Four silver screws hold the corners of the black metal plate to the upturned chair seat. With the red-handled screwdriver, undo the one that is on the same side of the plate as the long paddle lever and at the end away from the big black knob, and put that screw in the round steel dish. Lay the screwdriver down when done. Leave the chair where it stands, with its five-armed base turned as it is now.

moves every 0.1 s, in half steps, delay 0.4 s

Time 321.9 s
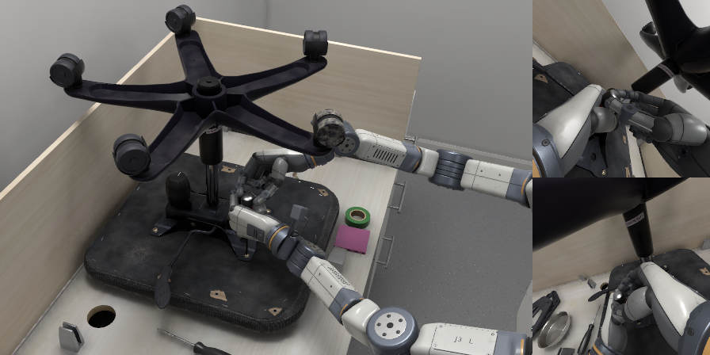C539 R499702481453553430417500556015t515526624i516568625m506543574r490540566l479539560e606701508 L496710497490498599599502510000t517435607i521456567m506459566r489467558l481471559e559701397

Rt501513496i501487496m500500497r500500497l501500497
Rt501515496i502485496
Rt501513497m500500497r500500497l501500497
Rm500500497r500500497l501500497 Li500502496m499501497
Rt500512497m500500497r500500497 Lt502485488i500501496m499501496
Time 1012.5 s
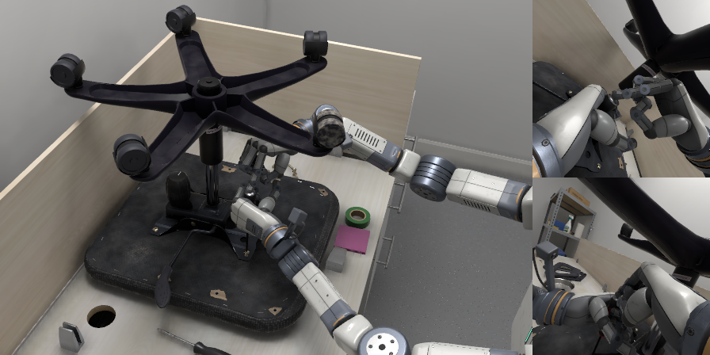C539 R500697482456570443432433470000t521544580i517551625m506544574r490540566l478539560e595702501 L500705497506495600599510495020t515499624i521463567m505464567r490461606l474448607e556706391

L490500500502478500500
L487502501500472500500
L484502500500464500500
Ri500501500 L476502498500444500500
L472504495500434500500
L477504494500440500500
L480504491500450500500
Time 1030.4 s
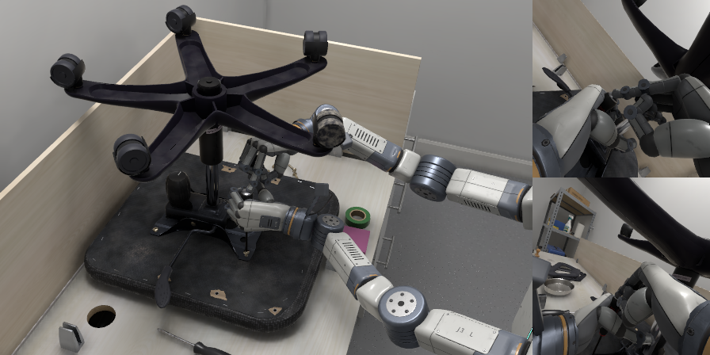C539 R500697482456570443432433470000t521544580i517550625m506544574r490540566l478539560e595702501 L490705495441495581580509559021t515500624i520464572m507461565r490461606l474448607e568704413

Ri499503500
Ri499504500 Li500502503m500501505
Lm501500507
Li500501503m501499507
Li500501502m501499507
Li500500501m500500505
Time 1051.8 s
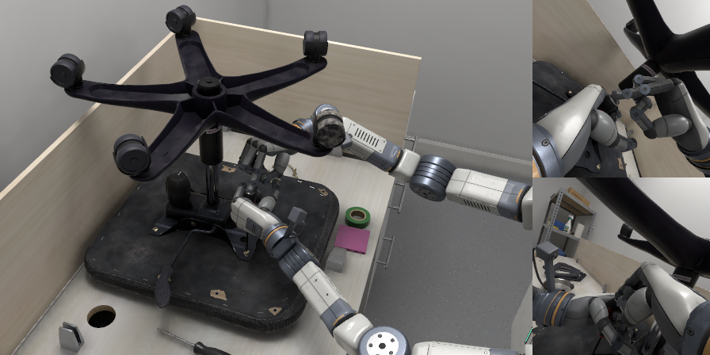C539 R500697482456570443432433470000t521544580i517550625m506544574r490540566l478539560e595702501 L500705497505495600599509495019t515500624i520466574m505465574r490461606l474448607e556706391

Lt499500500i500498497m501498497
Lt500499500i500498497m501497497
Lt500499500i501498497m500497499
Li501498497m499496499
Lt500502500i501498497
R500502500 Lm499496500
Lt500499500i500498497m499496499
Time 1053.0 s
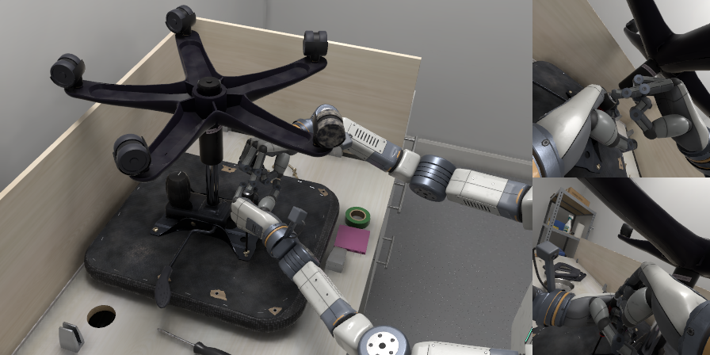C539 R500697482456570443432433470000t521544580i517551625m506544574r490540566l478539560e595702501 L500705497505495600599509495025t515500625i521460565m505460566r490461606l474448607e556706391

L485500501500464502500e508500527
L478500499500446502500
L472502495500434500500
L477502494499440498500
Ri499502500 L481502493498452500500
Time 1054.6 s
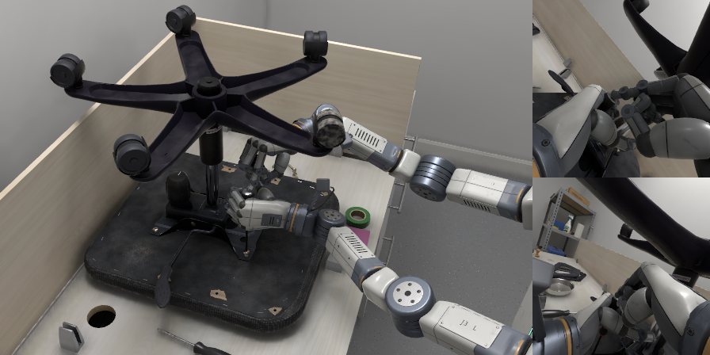C539 R500697482456570443432433470000t521544580i517549625m506544574r490540566l478539560e595702501 L489705495439495579578509562025t515501625i520461566m505461568r490461606l474448607e570704416

Ri499505501 Lt500499500i499504500
Li499504500m499503498
Li499504500
Lt500502500i499502502
Lt500502500i499501504
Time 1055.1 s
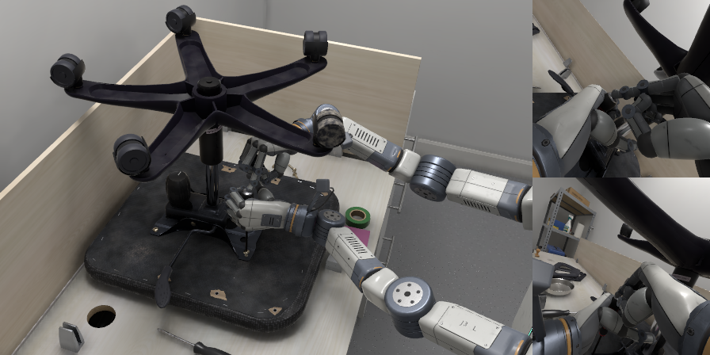C539 R500697482456570443432433470000t521544580i517550625m506544574r490540566l478539560e595702501 L489705495439495579578509561023t515503624i520464571m506463575r490461606l474448607e570704415

Lt500500499i500499505
L501500502502502500500t500498500i501497505
L505500503502518500500i501495502
L511498507500534500500i501496500
L517498506500550500500i500499497
Ri499503500 L527498507500566502500i500502497
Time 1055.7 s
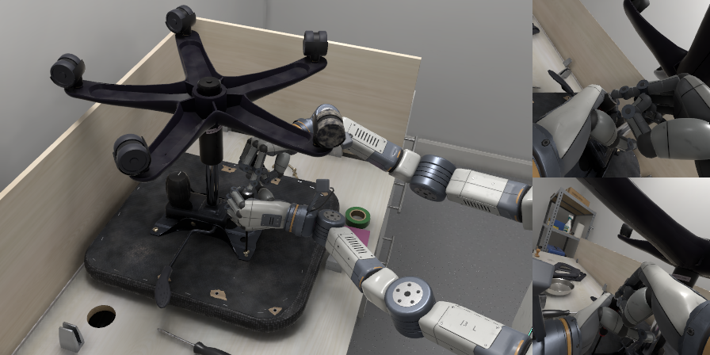C539 R500697482456570443432433470000t521544580i517550625m506544574r490540566l478539560e595702501 L489705495439495579579509561019t515500624i519467577m505464574r490461606l474448607e569704415

Ri499502500 L526500504500562502500i500503497
Ri499504500 L518500500500544500500i500504497
L514500501500530500500i500504497
L512500501500526500500i500504497e497506485
L510502500500524500500t500502500i500502498e500508492
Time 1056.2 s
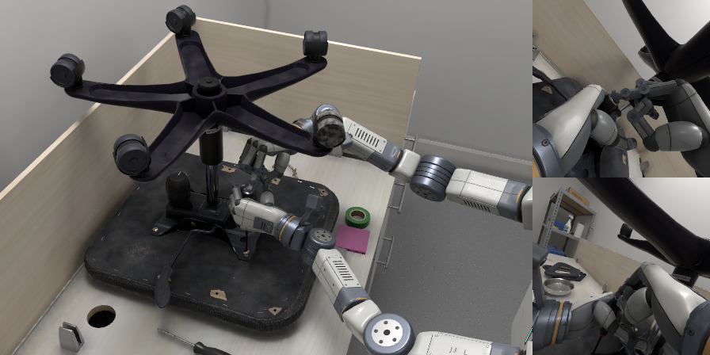C539 R500697482456570443432433470000t521544580i517551625m506544574r490540566l478539560e595702501 L495705497477495597597509524020t515499625i519464575m505464574r490461606l474448607e559707399

L506504501500516500500t500501500i500499500e503506497
Li500495502
Lt500499500i499495502
Li499495502
L500500500500500500500i500496503
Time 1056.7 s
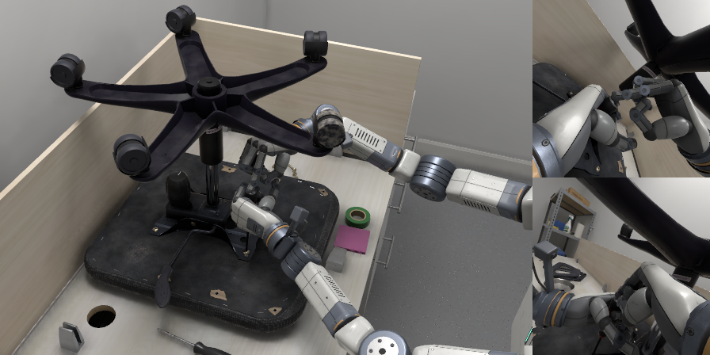C539 R500697482456570443432433470000t521544580i517550625m506544574r490540566l478539560e595702501 L500705497504495600600509497018t515500625i519469571m505464574r490461606l474448607e557709392

Lt500501500i501498498m500500494
Lt500501500i501500495
Lt500500499i501501494m500499495
Ri499503500 Lt500499500i501501494m501498496
Li501501493m501498496
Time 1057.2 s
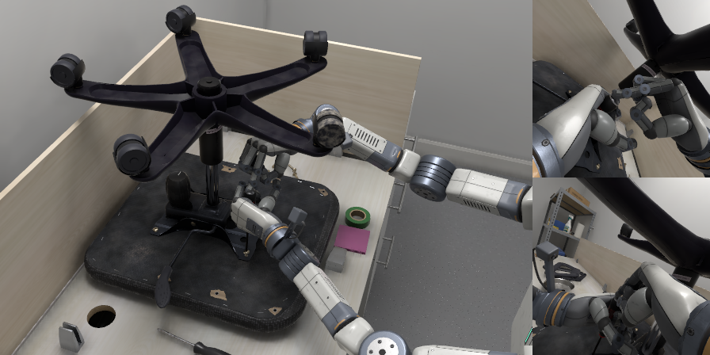C539 R500697482456570443432433470000t521544580i517551625m506544574r490540566l478539560e595702501 L500705497505495600599509495021t515500625i519462575m505464574r490461606l474448607e557709392

Lt500501500i501501493m501498496
Lt500502500i501500494m501498496
Ri499502500 Lt500500499
Lt500499500i500497498m500497497
hold
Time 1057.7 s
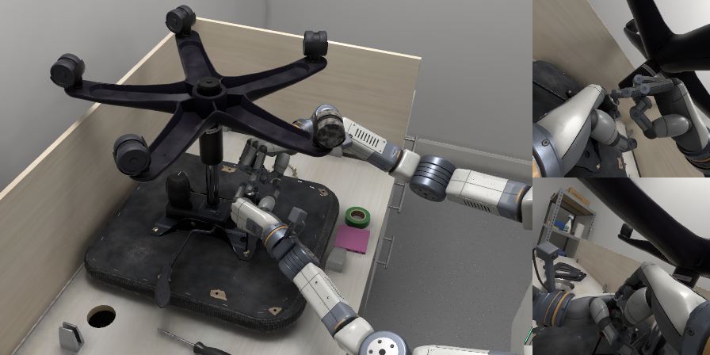C539 R500697482456570443432433470000t521544580i517551626m506544574r490540566l478539560e595702501 L500705497505495600599509495021t515500625i520464567m506464567r490461606l474448607e557709392

hold
hold
Ri499501500
hold
L496500499
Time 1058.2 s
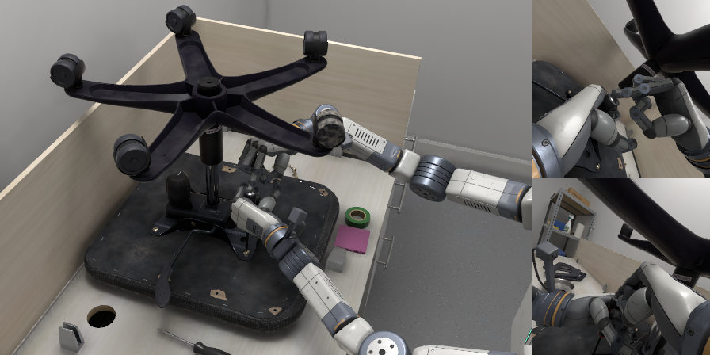C539 R500697482456570443432433470000t521544580i517551625m506544574r490540566l478539560e595702501 L500705497505495600599509495021t515500624i520463567m506463566r490461606l474448607e557709392

hold
hold
L494500501500490500500
L490500500500480500500e502500507
Ri500501500 L488500499498474500500
L488502499498472500500
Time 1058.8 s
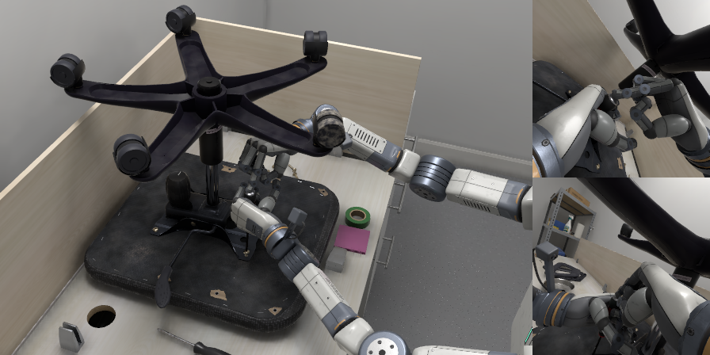C539 R500697482456570443432433470000t521544580i517551625m506544574r490540566l478539560e595702501 L500705497505494600599509495021t515499625i520463567m506463566r490461606l474448607e557709392

L480502499500454500500
L472502497500436500500e526488570
L475502494498436500500e538486581
L479504493498448500500e546486581
Ri499502500 L483504492500458500500
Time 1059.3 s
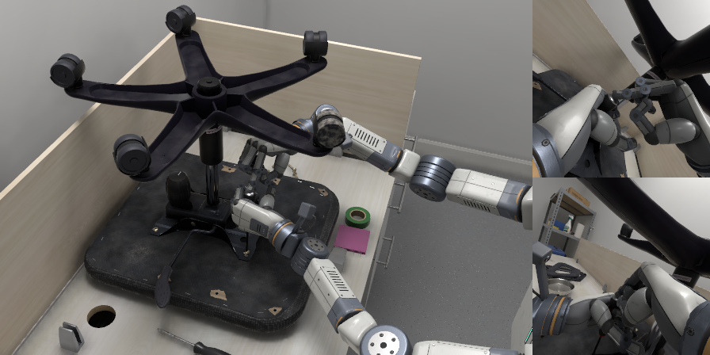C539 R500697482456570443432433470000t521544580i517550625m506544574r490540566l478539560e595702501 L497705497484494599598509517021t515499625i520463567m506463566r490461606l474448607e557708394

L491502496500476500500
hold
hold
L500502500500500500500
Ri499503500
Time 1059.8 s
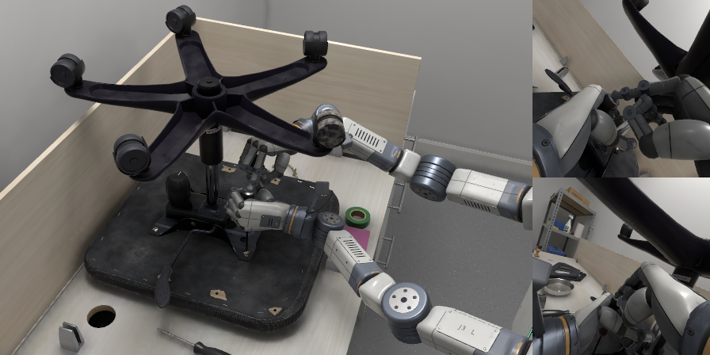C539 R500697482456570443432433470000t521544580i517550625m506544574r490540566l478539560e595702501 L489705494440495580579509561021t515499625i520463567m506463566r490461606l474448607e568705413

hold
Li500502503m500501505
Ri499504501 Lm500500507
Li500501504m500499508
Lt500502500i500501504m500500506
Ri499503500 Lt500501499i500501503m500503502
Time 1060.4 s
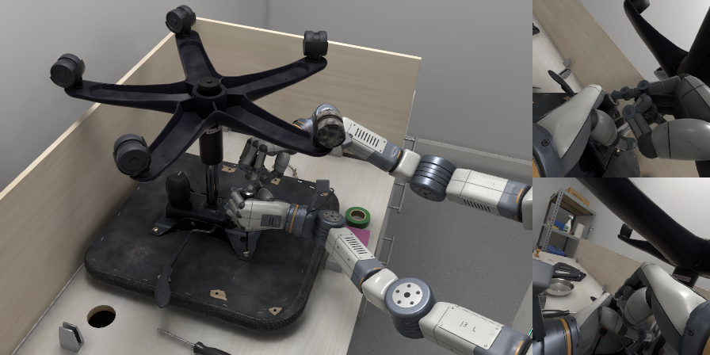C539 R500697482456570443432433470000t521544580i517549625m506544574r490540566l478539560e595702501 L489705494439495579578509561021t515499625i520463567m506463566r490461606l474448607e570704415

Lt500499500i500502503m500503500
Lt500499500i499501502m500501498
Lt500501500
hold
Lt500499500
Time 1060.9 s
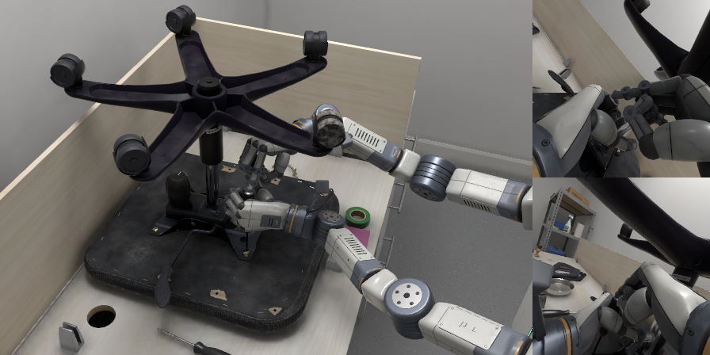C539 R500697482456570443432433470000t521544580i517550625m506544574r490540566l478539560e595702501 L489705494439495579578509561019t515501624i520466573m506466575r490461606l474448607e569704415

Lt500499500
Lm499500500
hold
L501500502500504500500
L507500504500520500500
Ri499504501 L511498505500536500500
L519498507502554500500
L527498509502568500500e453502412
L524500504500560500500i500499499
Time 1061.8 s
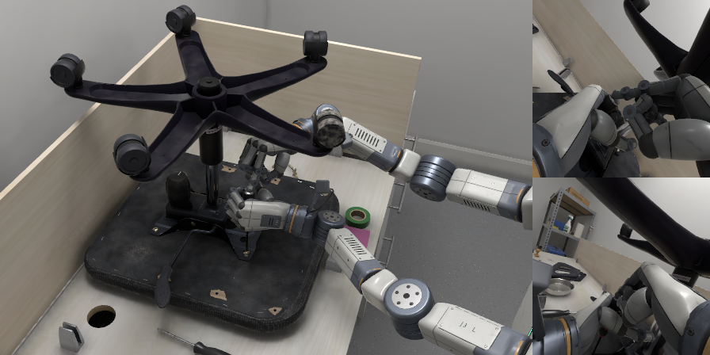C539 R500697482456570443432433470000t521544580i517550625m506544574r490540566l478539560e595702501 L490705495441495581580509559018t515500624i519466574m505465574r490461606l474448607e567705411

Ri499502500 L516500500498540500500
L512500501500528502500i501498499
L511500498500524502500i501499500
L509502498500524500500i501500501e502512490
Ri499502500 L506504499500516500500i500501501
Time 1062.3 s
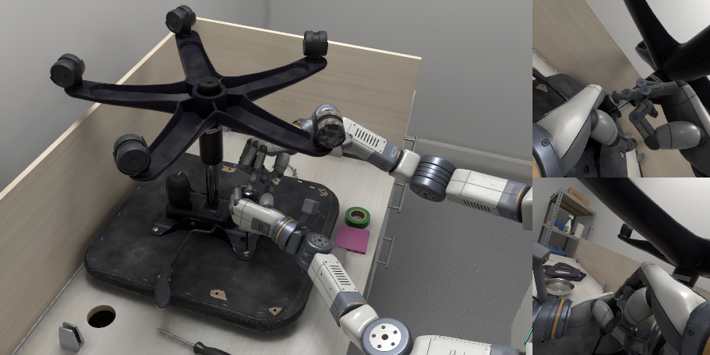C539 R500697482456570443432433470000t521544580i517551626m506544574r490540566l478539560e595702501 L496705497483494598598509517019t515500624i519466574m505465574r490461606l474448607e557707395

Li499501501
L500500500500500500500i499501500
hold
L498500500
hold
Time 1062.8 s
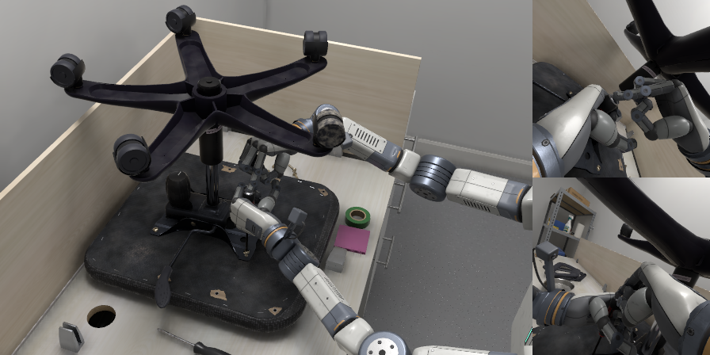C539 R500697482456570443432433470000t521544580i517550625m506544574r490540566l478539560e595702501 L500705497505495600599509495019t515500624i520465574m505465574r490461606l474448607e557709391

hold
hold
hold
hold
Ri499503500 L501500502
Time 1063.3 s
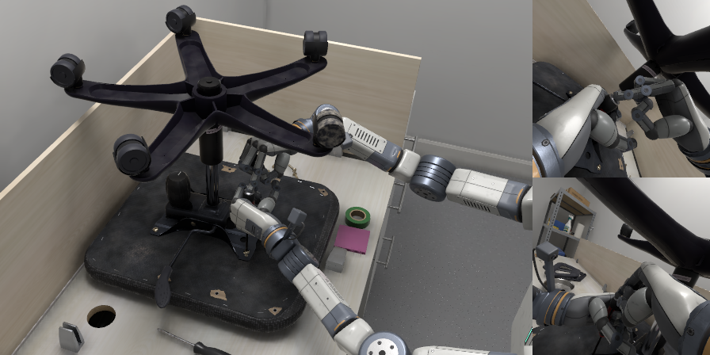C539 R500697482456570443432433470000t521544580i517550625m506544574r490540566l478539560e595702501 L500705496505495600599509495019t515500624i520466574m505465574r490461606l474448607e557709391

hold
Ri499503500
hold
Ri499504500
Li500499497m500499495
hold
Li500498497m500499495
Li500498497m500498496
Li500498497m500498497
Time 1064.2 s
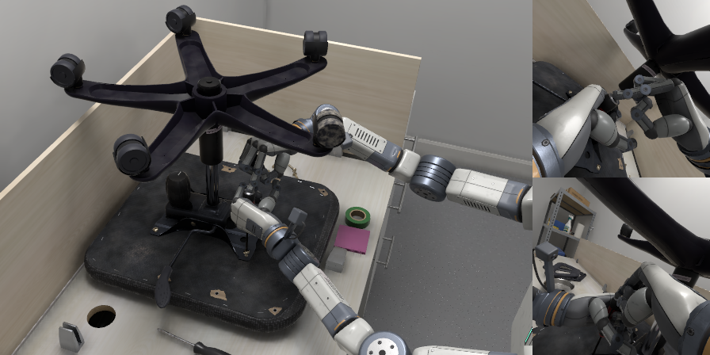C539 R500697482456570443432433470000t521544580i517550625m506544574r490540566l478539560e595702501 L500705497505495600599509495019t515500624i520466574m505465574r490461606l474448607e557709391

Li500498497m500497497
Li501498497m500497498
Li501498497
Li501498497m501497498
Li501498497
Lt500501500i500498497m501497498
Lm500497498
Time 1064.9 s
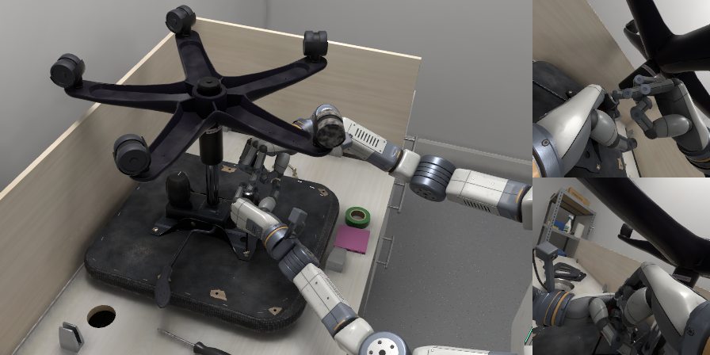C539 R500697482456570443432433470000t521544580i517551625m506544574r490540566l478539560e595702501 L500705497505494600599509495023t515500624i520461566m505462566r490461606l474448607e557709392

Lt499500500i499498497m499497498
L499498498500498500500t500499500
Ri500502500 L494498499500488500500
Ri500501500 L490500500500478500500e501496506
L489500502500474500500
L485502501500466500500
L476502498500446500500e519488550
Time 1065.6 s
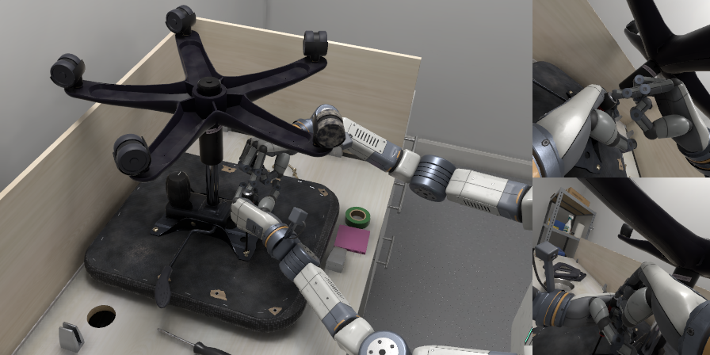C539 R500697482456570443432433470000t521544580i517551626m506544574r490540566l478539560e595702501 L500705497503494600600509497024t515500624i520460565m505461565r490461606l474448607e557709392

L472502495498434500500e533488576
Ri499501500 L477502492498440500500e542490582
L482502491500450500500e551486585
L487502493500466500500
L495502497500484500500
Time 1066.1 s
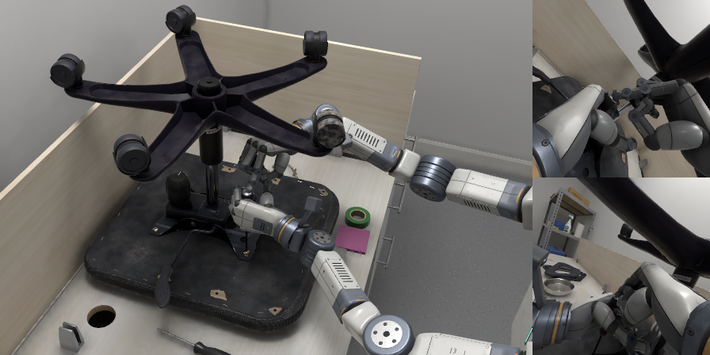C539 R500697482456570443432433470000t521544580i517550625m506544574r490540566l478539560e595702501 L494705496467494594594509534024t515500624i520460564m505461565r490461606l474448607e559707398

Ri499503500
hold
hold
Li500502503m500501506
Ri499503500 Lm500500507
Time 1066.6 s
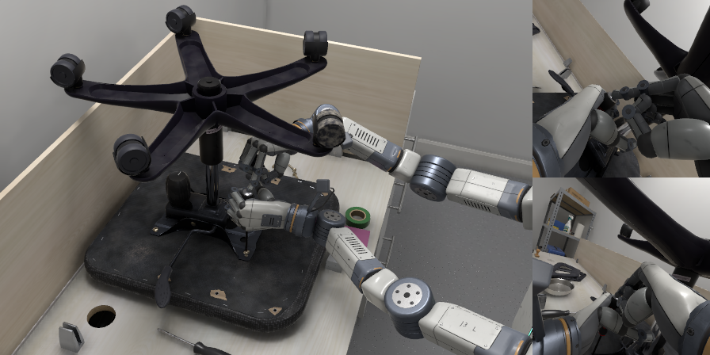C539 R500697482456570443432433470000t521544580i517550625m506544574r490540566l478539560e595702501 L489705494438495579578509562024t515500624i520460564m505461565r490461606l474448607e570704415

Li500501504m500499507
Ri499504500 Lt500502500i500501504m501499507
Lm501501505
Lt499500500i500502502m500503502
Lt500499500i500503500m500504499
Li499504499
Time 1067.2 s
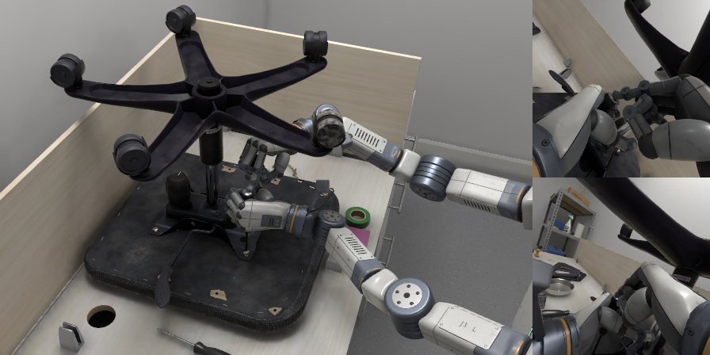C539 R500697482456570443432433470000t521544580i517550625m506544574r490540566l478539560e595702501 L489705494439495579578509562023t515499624i520462568m505461572r490461606l474448607e569704415

Lt500502500i499504499m500502498
Lt500501500i498504500
Ri499504501 Lt500499500i499502502
Ri499505501 Li499500505
Ri499506501 L501500502500502500500t500499500i500498507
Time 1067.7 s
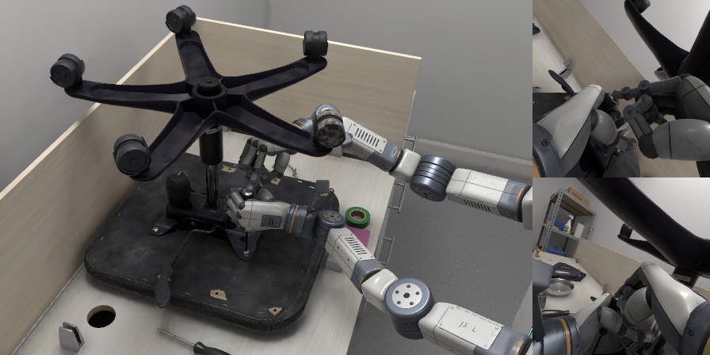C539 R500697482456570443432433470000t521544580i517550625m506544574r490540566l478539560e595702501 L489705494439495579578509561019t515500624i520466570m506465574r490461606l474448607e569704415

L507500506500518500500i501497505
L513498507500536500500i502495503
L519498507500554502500i502497499
L527498507501568502500i502499496e452502410
L526500504500560500500i501502492
L518502502500542500500i500502494
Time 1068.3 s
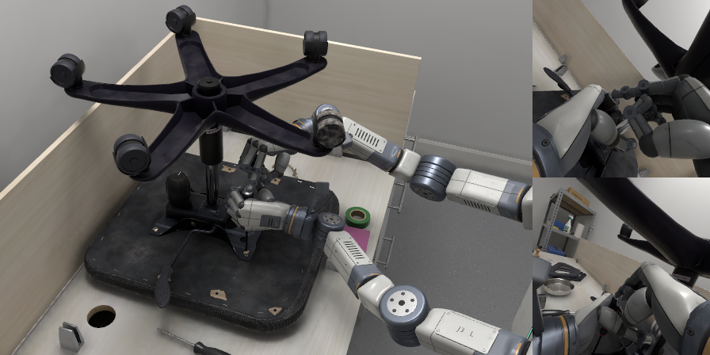C539 R500697482456570443432433470000t521544580i517551625m506544574r490540566l478539560e595702501 L491705495446495584584509554019t515500624i519466577m506465573r490461606l474448607e567705412

Ri499503500 L514500501500530500500i498503496
L511500498500526500500t500501500i496504498
L508500500500524500500i496504499
L504504499498514500500t500499500i497502502
Lt500499500i500500505
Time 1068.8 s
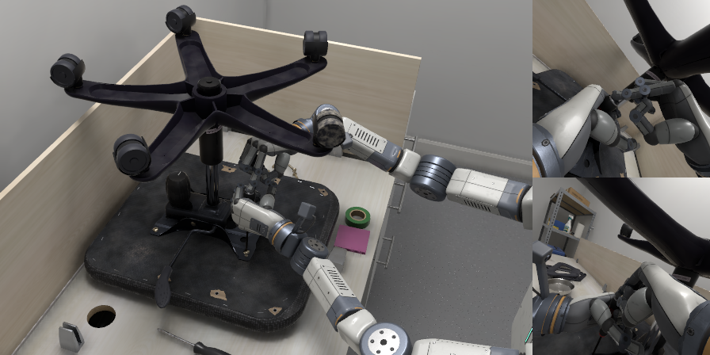C539 R500697482456570443432433470000t521544580i517551625m506544574r490540566l478539560e595702501 L498705497492494599599509509019t515500624i521465571m506465573r490461606l474448607e557707393

Ri499505501 Li502497506
Li503497504
L500500500500500500500i503495502
Li503496500
Li501498497m500499495
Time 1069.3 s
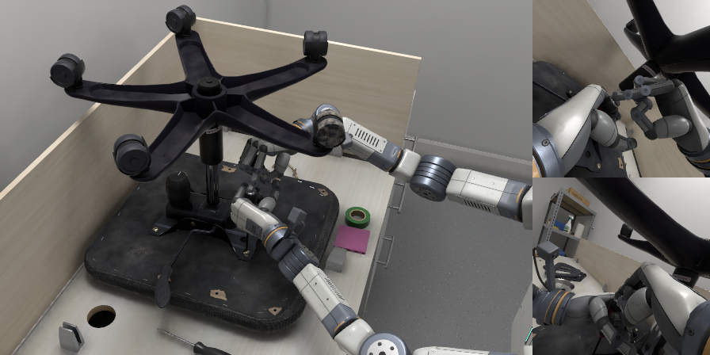C539 R500697482456570443432433470000t521544580i517550625m506544574r490540566l478539560e595702501 L500705496505495600599509495017t515499625i517469573m506465573r490461606l474448607e557709391

Li500500494
Li499500494
Ri499502500 Li498501493m499498496
Lt500501500i497500493m499498496
Li497500493m499498496
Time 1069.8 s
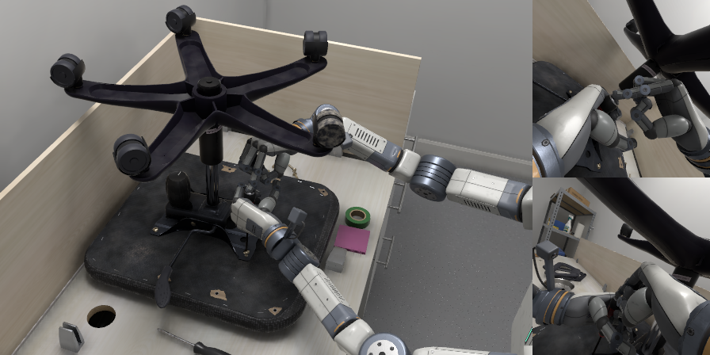C539 R500697482456570443432433470000t521544580i517551625m506544574r490540566l478539560e595702501 L500705496506495600599509495020t515500625i521463573m506465570r490461606l474448607e557709391

Ri500502500 Lt500500499
Lt500499500i500498497m500498497
Li503497499m501497498
Ri499501500 Li503496501m502497499
hold
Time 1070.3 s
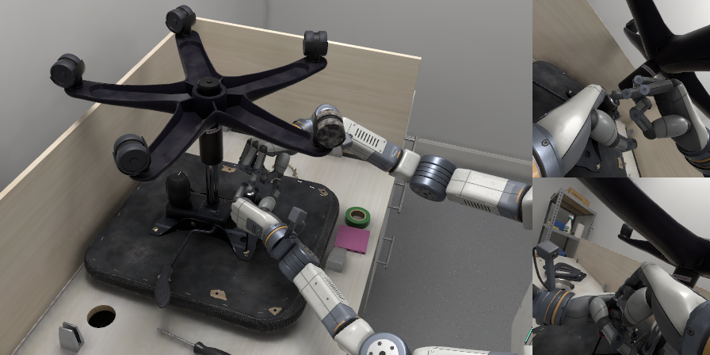C539 R500697482456570443432433470000t521544580i517551625m506544574r490540566l478539560e595702501 L500705497505495600599509495021t515500624i518464567m505464567r490461606l474448607e557709391

hold
Li500498496m499498497
Li499499495m498498497
L498498501502494500500t500502500i499500494m497498497
L491500502502484500500i499500494m498498497
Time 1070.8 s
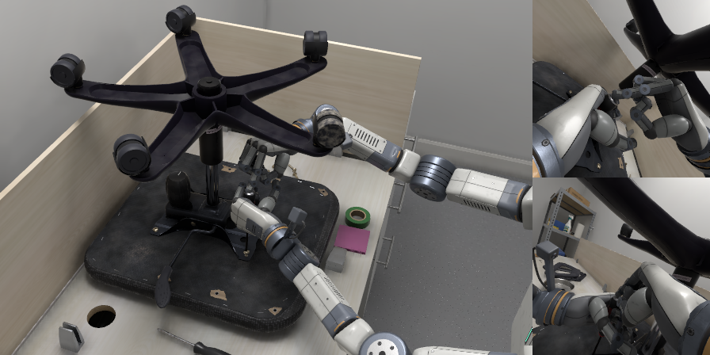C539 R500697482456570443432433470000t521544580i517551625m506544574r490540566l478539560e595702501 L500705497505495600599509495022t515499625i521461569m506463567r490461606l474448607e557709391

L489502502500476500500t500500499i499500494
L489502502500472500500t500499500i500499495m501498497
Ri500501500 L482502500500458500500
Ri500501500 L474504498500438500500
L473504493500434500500
L479504493500446498500
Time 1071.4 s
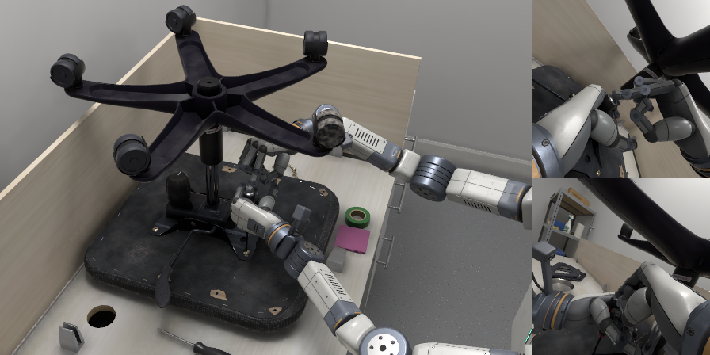C539 R500697482456570443432433470000t521544580i517551625m506544574r490540566l478539560e595702501 L499705497495495600599509506022t515501624i519463566m504463566r490461606l474448607e557707392

R498504500 L482504491500456498500
L489504493502472500500
Ri499503500 L497504497501488502500
Ri499503500
hold
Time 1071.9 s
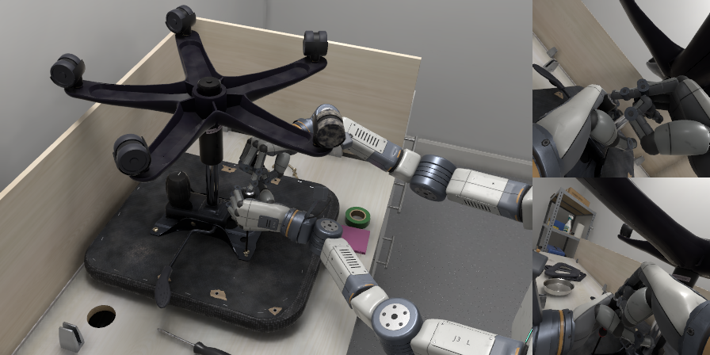C539 R500697482456570443432433470000t521544580i517549625m506544574r490540566l478539560e595702501 L491705495446496584583509554021t515500625i520464564m505463565r490461606l474448607e567705412

Ri499504500 Li500502503m500501505
Lm500500507
Lt500502500i500502504m500499508
Lt500501500i500502504m500500506
Ri499504500 Lt500500499m500502502
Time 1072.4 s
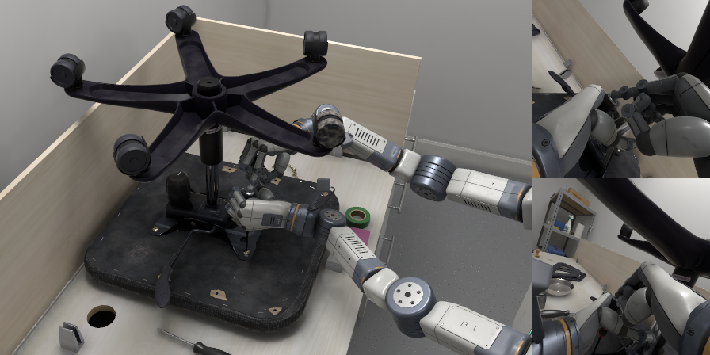C539 R500697482456570443432433470000t521544580i517549625m506544574r490540566l478539560e595702501 L490705495438496578578509562021t515500625i520464565m505463566r490461606l474448607e570704416

Lt500499500i500502503m500504501
Li499503502
Ri499504501 Lt500501500i499503501
Li499503500
Ri499505501 Lt500499500i499503501
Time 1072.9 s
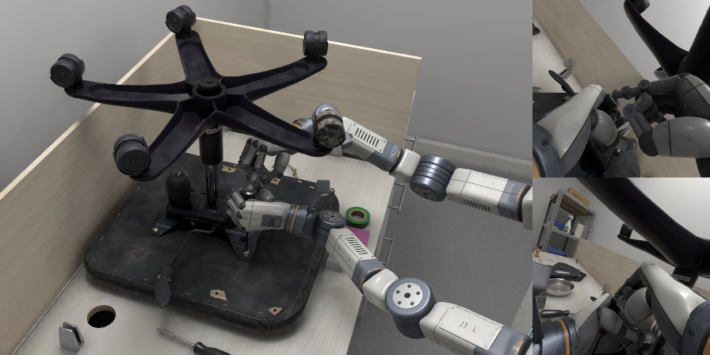C539 R500697482456570443432433470000t521544580i517550625m506544574r490540566l478539560e595702501 L489705494439495579578509562020t515500624i520467570m505465574r490461606l474448607e570704415

Lt500499500
Li500501502
Li501499501
L500500502500502500500i501497500
L505500503500516500500i501497500
R499502498 L511498507500532500500i501497499
R499502498 L517498506500548500500i501498498e448512417
L525496508500566500500i500500497
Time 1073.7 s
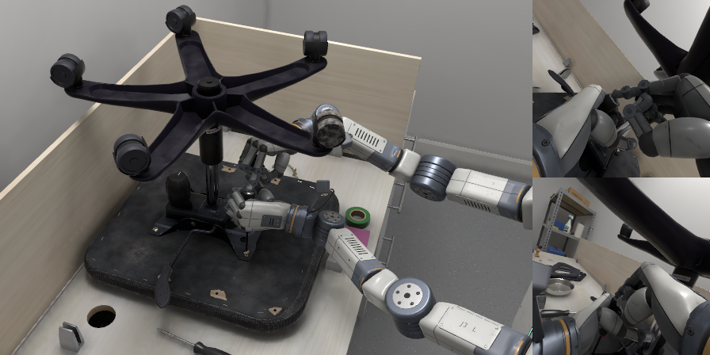C539 R500697482456570443432433470000t521544580i517551625m506544574r490540566l478539560e595702501 L489705494439495579579509561015t515500624i519471575m505467574r490461606l474448607e570704415

L526498504500564500500i499502498
Ri499503500 L520502501500546500500i498504499
L514502501500530500500i497504498
L510502500500524500500i498504499
L504502499500514500500i499502501
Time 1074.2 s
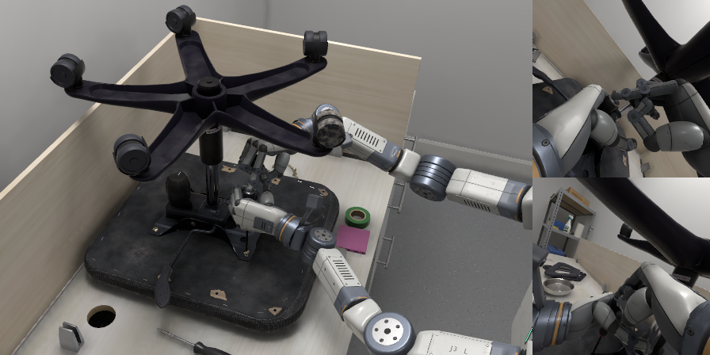C539 R500697482456570443432433470000t521544580i517551625m506544574r490540566l478539560e595702501 L495705497476495597597509524017t515500624i520467572m505467574r490461606l474448607e559707399

Ri499505501 L502502500i501500504
Li503497505
L500500500500500500500i504495502
Ri499505501 L502498500500506500500i503495502
Ri499505501 L504500501500510500500i501496500
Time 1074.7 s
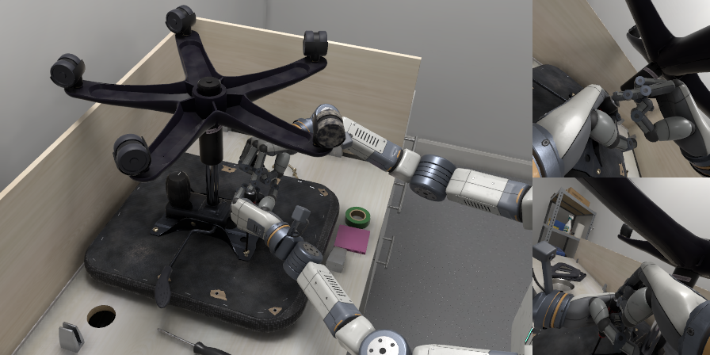C539 R500697482456570443432433470000t521544580i517549625m506544574r490540566l478539560e595702501 L499705497499495600600509501015t515500624i517472572m505467574r490461606l474448607e557709392

L502504500500508500500i499498498e504508501
L500502500500504500500i497502496
Li497504496
Li496505498
Li498501496m501498497
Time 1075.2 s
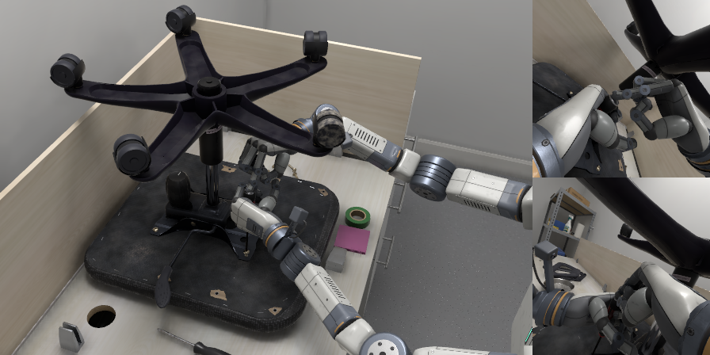C539 R500697482456570443432433470000t521544580i517551625m506544574r490540566l478539560e595702501 L500705497505495600600509496018t515500624i521466575m505467574r490461606l474448607e557710392

Li500497499m501499496
Lm501499496
Ri499503500 Lm500498496
Li500499500
Li500499499m500498496
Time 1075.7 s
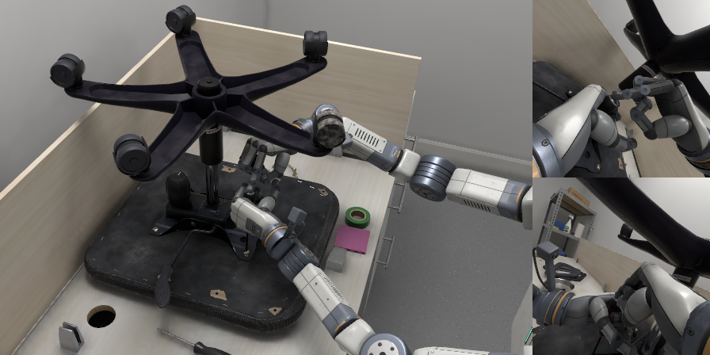C539 R500697482456570443432433470000t521544580i517551625m506544574r490540566l478539560e595702501 L500705497505495600599509495017t515500624i517469570m505466572r490461606l474448607e557710392

Ri499502500 Li500499499m500498496
L499502498m500498496
Lm500498496
Ri500501500
Lm500497497
Lm500497498
Lm500497499
Lm499496500
